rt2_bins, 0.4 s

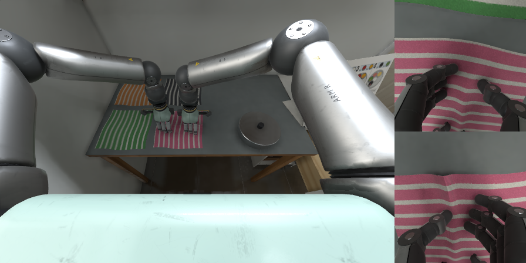R 510 32 799, 1 0 -100, -100 -1 -1, 24, tips 0 -21 145, 23 30 147, 0 21 147, -23 11 147. L 517 161 798, -1 0 -100, 100 1 -1, 46, tips 0 36 145, 23 -12 147, 0 -28 147, -23 -27 146. Base. Head 0 58. Camera 122 1 1376, 53 0 -85, 0 -100 0

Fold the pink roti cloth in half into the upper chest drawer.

0 129 128 128 128 128 128 210 128 128 128 128 128 128 128 131 128 128 124 128 128 128 128 128 128 128 255 128 102 119 128 139 122 128 142 124 128 142 124 128 128 128 128 128
